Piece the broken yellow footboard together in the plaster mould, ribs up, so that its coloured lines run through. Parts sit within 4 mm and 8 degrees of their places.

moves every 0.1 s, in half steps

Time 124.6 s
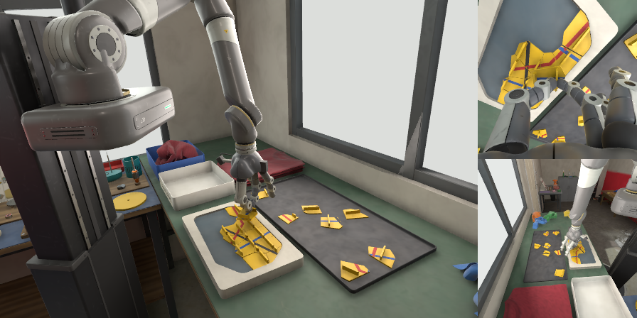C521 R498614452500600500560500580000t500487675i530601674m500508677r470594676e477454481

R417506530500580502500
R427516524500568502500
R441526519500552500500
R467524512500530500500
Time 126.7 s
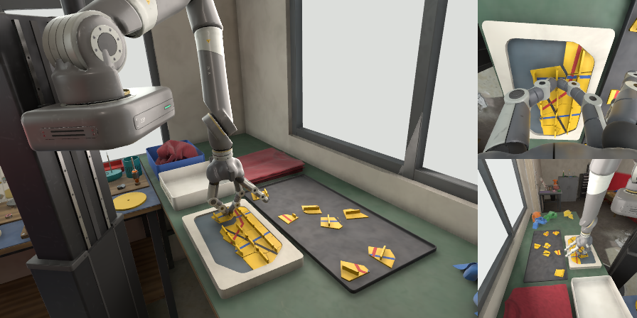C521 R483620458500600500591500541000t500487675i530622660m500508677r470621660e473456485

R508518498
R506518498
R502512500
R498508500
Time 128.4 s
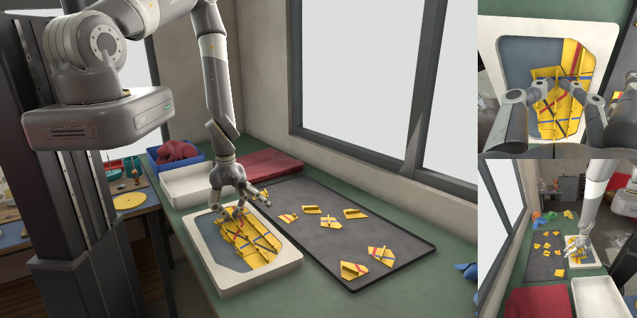C521 R484624457500600500592500540010t500481675i530622659m500515678r470621660e475461485

R500474502t500495500i500502498r500503497
R507460518500504500500t500498500
R518452539500508500500i500501499
R532466568500510500500r500501499
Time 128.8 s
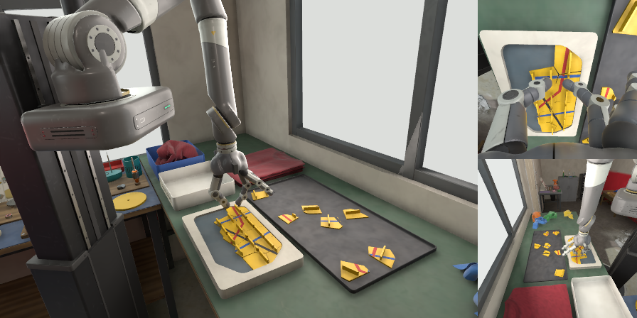C521 R487615464500600500593500536020t500478675i530624657m500520678r470624657e476450479

R543488592498512500500
R549498604498516500500
R552498605500518500500
R549500604502518500500e560530453
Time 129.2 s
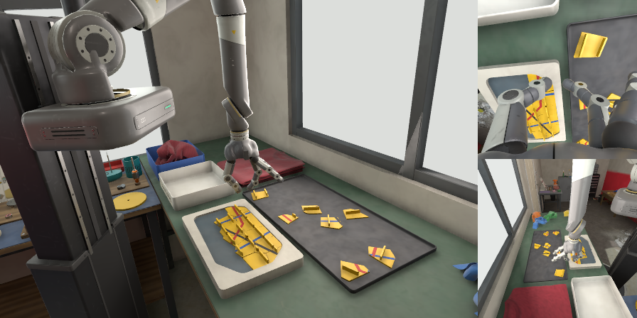C521 R498614486500600499597500524020t500477675i530625657m500520678r470624657e490448465

R545506600502518500500e545540476
R538518582502516500500e526546501
R527530559502512500500
R514526531
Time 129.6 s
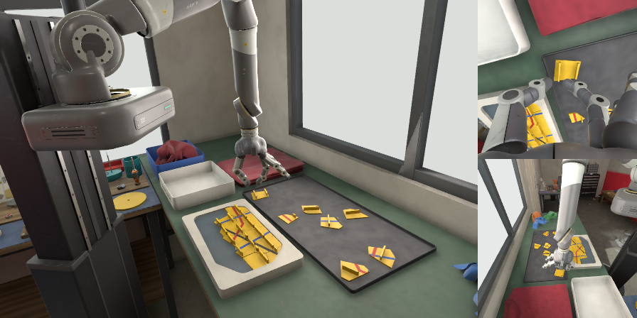C521 R506619503500600500599500514020t500477675i530625657m500520678r470624657e498458463

R505516510502502500500
R500508500
hold
hold
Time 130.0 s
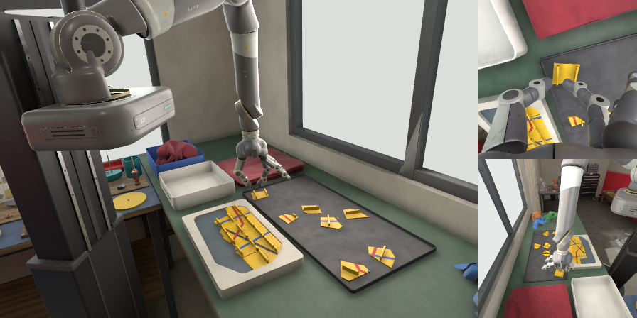C521 R506620503500600500599500513020t500477675i530625657m500520678r470624657e498461464

hold
hold
R500518500t500504500m500495500
R500538500
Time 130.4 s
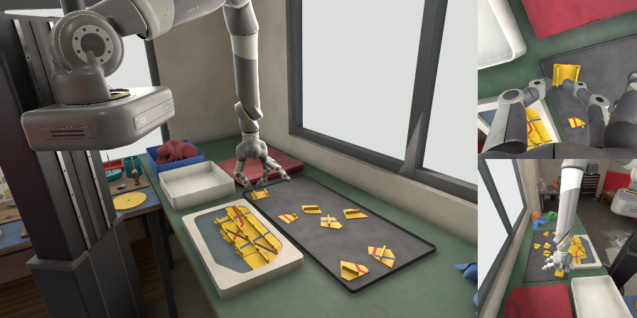C521 R506623503500600500599500513017t500479675i530625657m500519678r470624657e498462464

R500542500
R500530498t500504500m500495500
R500518498t500504500m500495500
R500510500m500495500
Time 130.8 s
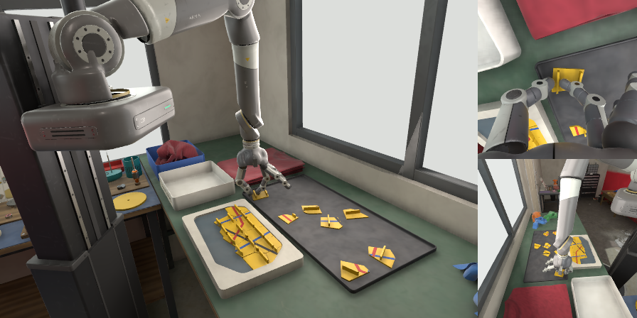C521 R506629503500600500599500513008t500483675i530625657m500514678r470624657e499468467

Rt500504500m500495500
Rt500504500m500495500
Rm500496500
Rt500502499i500499501m500495498
Rt500508496i500494505m500486493r500494505
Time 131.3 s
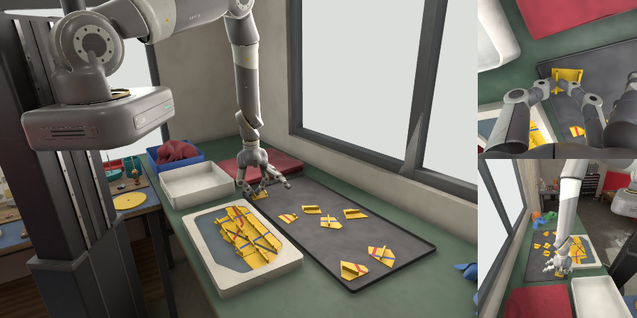C521 R506629503500600500599500513000t500485676i530624657m500509678r470624657e498468467

Rt500514493i500493506m500477488r500493506
R500490498t500515493i500492506m500476487r500492506
R498474498500498500500t500516493i500492506r500492506
R492450492500496500500i500492506r500492506
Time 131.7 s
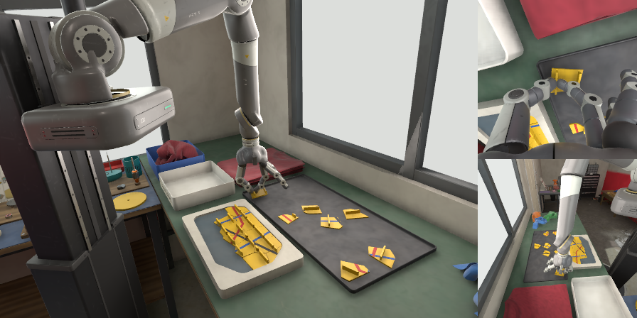C521 R505626503500600500599500514000t500487675i530615664m500508677r470615664e498466467

R481434479500494500500t500515493i500492505r500492505
R451442450500490500500i500492505r500492505
R426460424498486500500i500492505r500492505
R424478422498486500500i500492505r500492505
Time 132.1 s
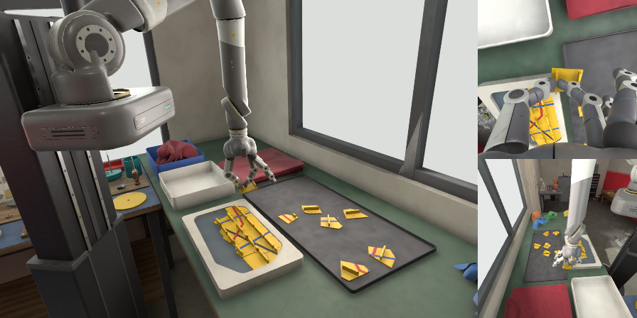C521 R496615493500600500598500521000t500487675i530607670m500508677r470607670e490450467

R434494433500488500500i500492505r500492505
R439502437498488502500i500491504r500491504
R434502433498488502500
R432502429498486500500e411508565
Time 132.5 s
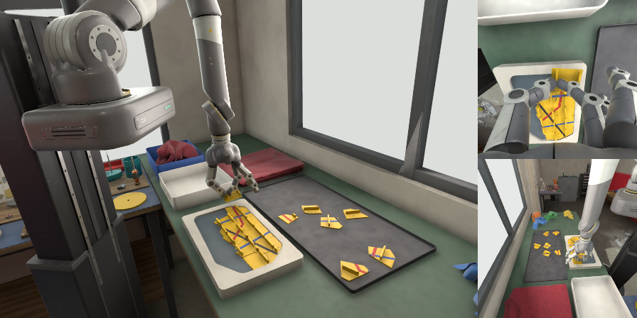C521 R481614478499600501595500530000t500487675i530597675m500508677r470596675e473446479

R434508433498486498500i500498501r500498501e421520558
R447520443498488500500e435538553
R462526456498490500500e450550545
R479522475
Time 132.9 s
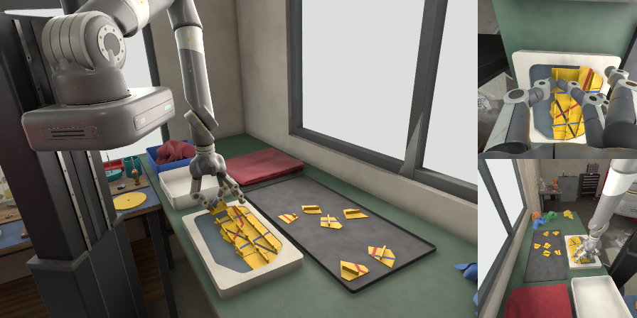C521 R469618465500600500592500539000t500487675i530595676m500508677r470595676e458454491

R492514492500498500500
hold
R500502500
hold
hold
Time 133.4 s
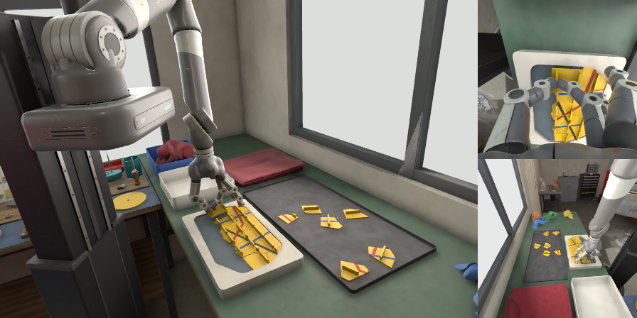C521 R468620464500600500592500540000t500487675i530595676m500508677r470595676e457456493

Ri500509496r500509496
Ri500511495r500511495
Ri500511494r500511494
Ri500510494r500510494
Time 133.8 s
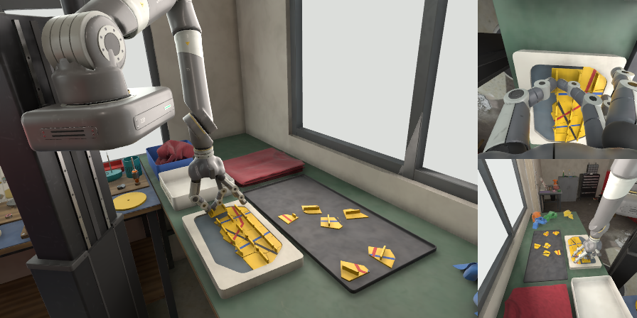C521 R468620464500600500592500540000t500487675i530604672m500508677r470604672e457456493

Ri500510493r500510494
Ri500510493r500510493
Ri500510493r500510493
Ri500510493r500509493
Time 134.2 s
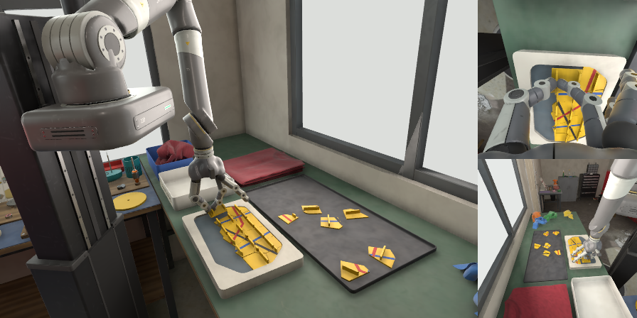C521 R468620464500600500592500540000t500487675i530617663m500508677r470617663e457456493

hold
hold
R502508500
R504518500
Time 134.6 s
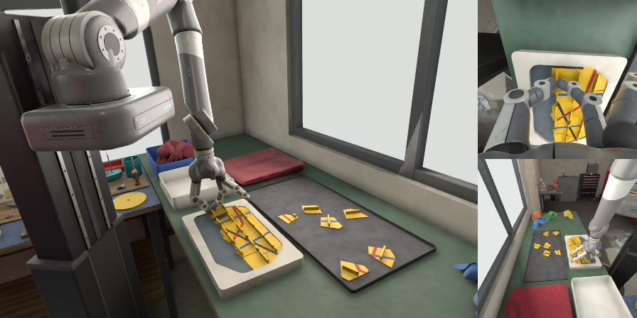C521 R468620464500600500592500540000t500487675i530623659m500508677r470622660e458457493

R502518500
R500512500
R500508500
R502508500
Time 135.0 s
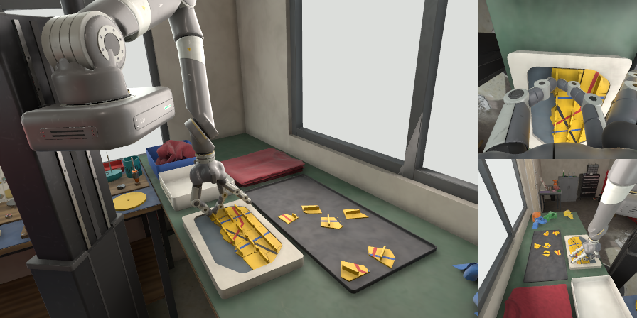C521 R469624465500600500592500540000t500487675i530623659m500508677r470622660e458461494

R504506502
R504504502
R502502500
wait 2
Rt500508497i500502498m500488495r500502498
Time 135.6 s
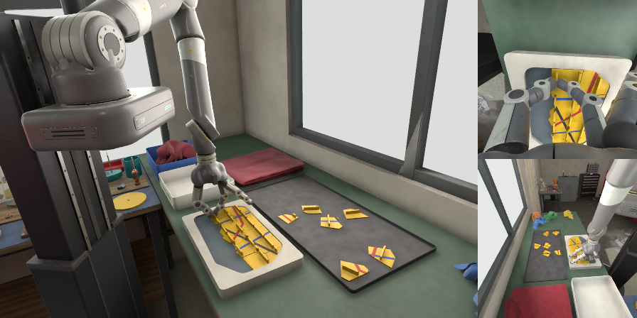C521 R469625465500600500592500540000t500487675i530623659m500508677r470622660e459462494

R500498500t500499500i500499500m500499500r500499500
Rt500498500i500499500m500501500r500499500
R500498498t500497500i500501500m500502500r500500501
R500496498t500497499m500503499
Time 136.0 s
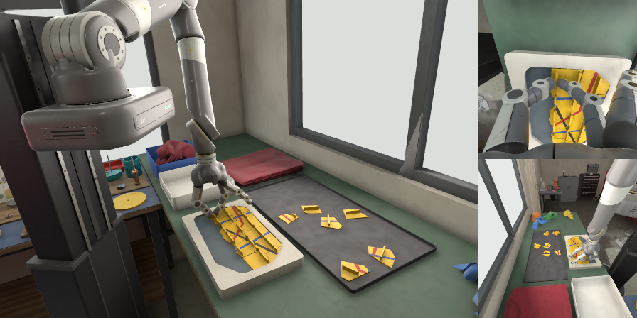C521 R469624465500600500592500540003t500484675i530619662m500510678r470622659e459461494

R500494500t500492500i500505496m500510500
R500486500i500504497m500510500r500502499
R502476500t500495501r500502498
R520460499i500501499r500502498e513454475
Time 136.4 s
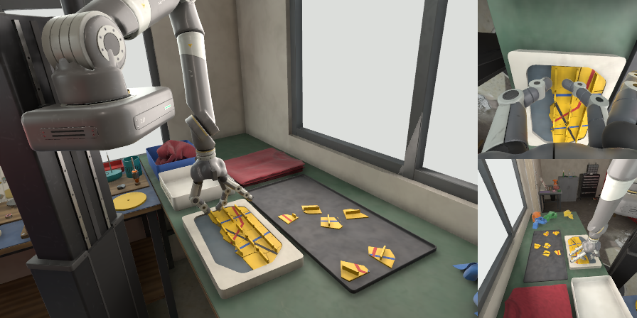C521 R470620465500600500591500540019t500478675i530623659m500519678r470623658e459458492

R544450498i500501499
R574466494
R594488493i500503497
R590498493e589488433
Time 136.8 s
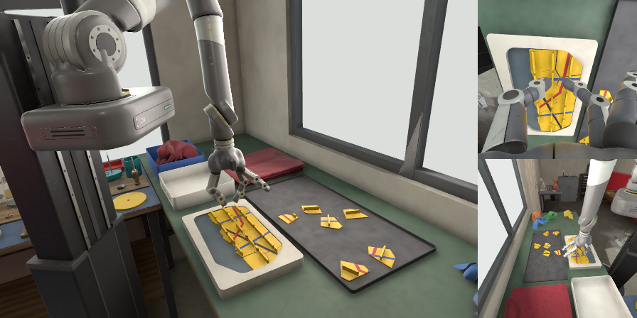C521 R487614464500600500592500540020t500477676i530623659m500520678r470624657e473448480

R570500496
R556500497
R556498497
R554500495502498500500
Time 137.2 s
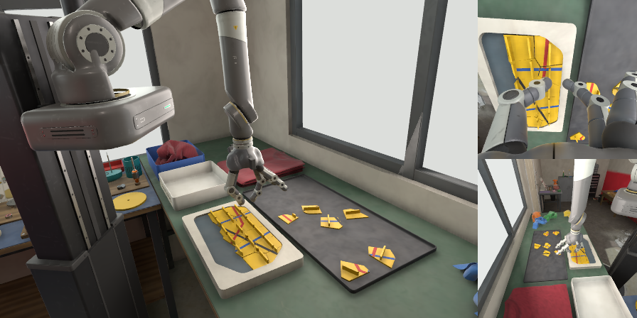C521 R498614463500600499591500540020t500477676i530622659m500520678r470624657e489447465

R550500495
R546498498
R546498498
R546500498e537512436
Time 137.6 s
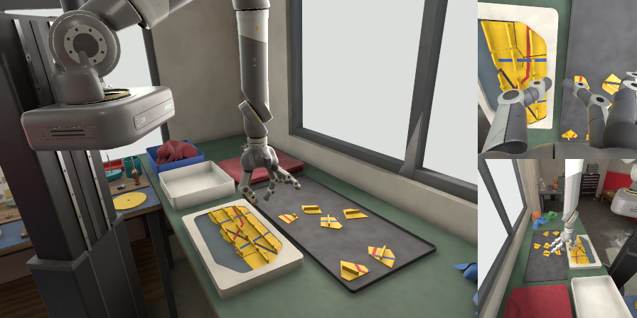C521 R511614462500600500591500541020t500477676i530622659m500520678r470624657e503448445

R550500497e526512453
R574502498e533520438
R598506495e542534422
R592518491500500500500e539546434
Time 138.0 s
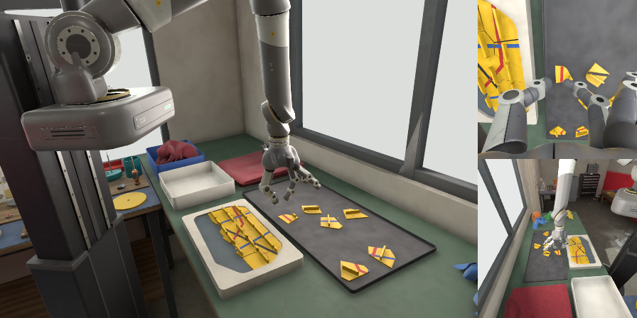C521 R528615461500600500591500541020t500477676i530622659m500520678r470624657e511453431

R570528494
R538526500
R514516501
R502508498
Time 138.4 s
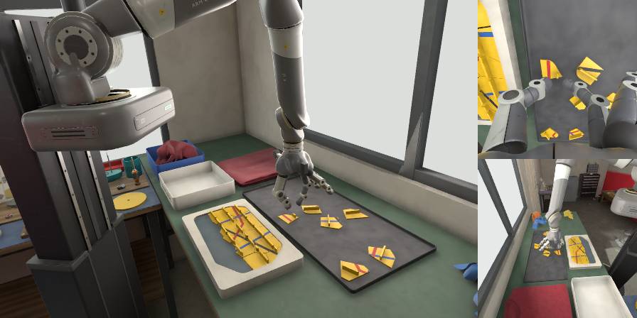C521 R536620461499600500591501541020t500477676i530622659m500520678r470624657e515461425

hold
hold
hold
hold
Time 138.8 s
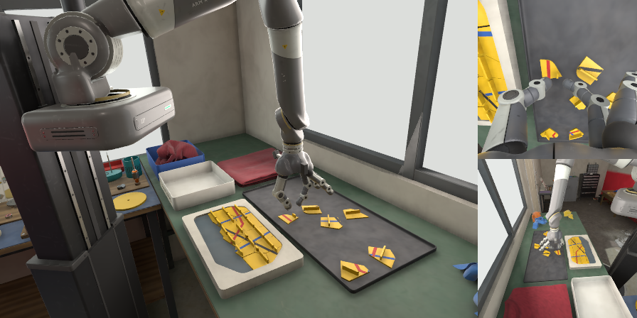C521 R536620461500600500591500541020t500477676i530622659m500520678r470624657e515461426

R500520500500498500500t500503500i500503497m500497500
R500538500t500505500m500496500
R500540500
R500530500t500505500i500503497m500496500
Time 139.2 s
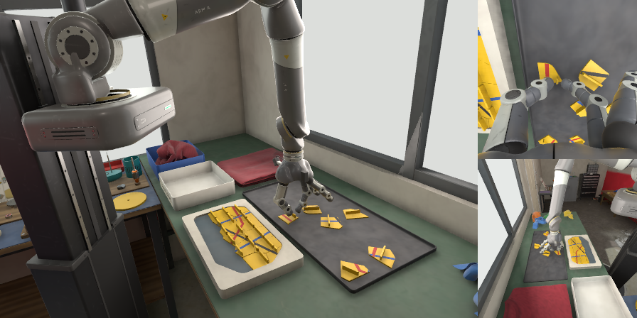C521 R536627461499600500591501542012t500481676i530621660m500517678r470624657e516466428

R500520500t500505500m500496500
R498510500t500505500m500496500
R500504500t500505500m500496500
Rt500504500m500496500
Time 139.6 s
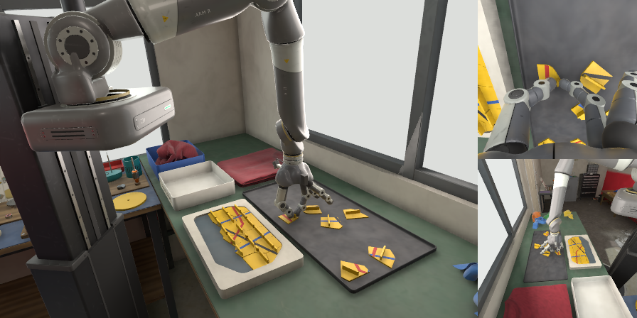C521 R536629461500600500591500542003t500486676i530621660m500513678r470624657e517469429

Rt500505500m500496500
Rt500501500m500499500
Rt500504498i500502498m500492496r500498502
R500500500t500509495i500498501m500484492r500494505
R500490500t500513493i500495504m500479489r500493506
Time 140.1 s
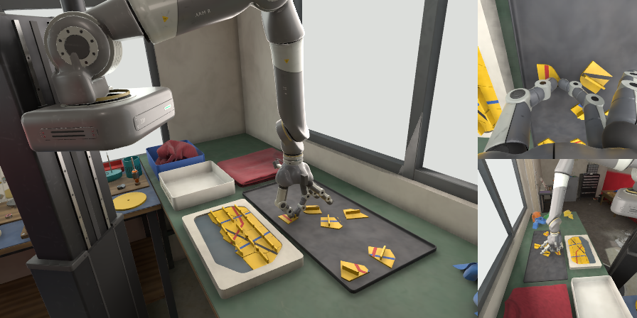C521 R536629461500600500591500542000t500488675i530619662m500511677r470623659e517469429

R498476498500502500500t500512494i500493505m500480490r500492506
R494456492500514500500t500512495i500495504r500492506
R487442487500528500500i500497502r500492506
R477446473500546500500i500499500r500492505
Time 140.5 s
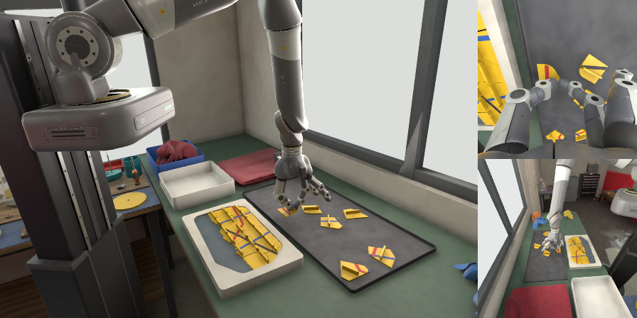C521 R534620459500600500595500532000t500489675i530609670m500510677r470613666e514460428

R466460460500562500500r500492505
R459476452500572500500i500501499r500492505
R455488448500578502500r500492505
R453496446500582502500r500492505
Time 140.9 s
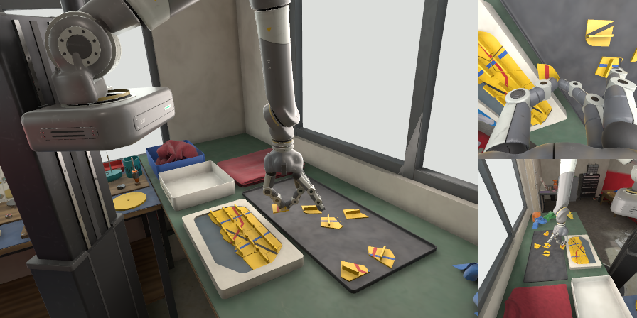C521 R526614449500600500598500479000t500489675i530603673m500510677r470604672e509449431

R455498446500582500500m500481491r500492504
R455500446500582500500
R453500446498582500500
R455500446498580500500r500497501
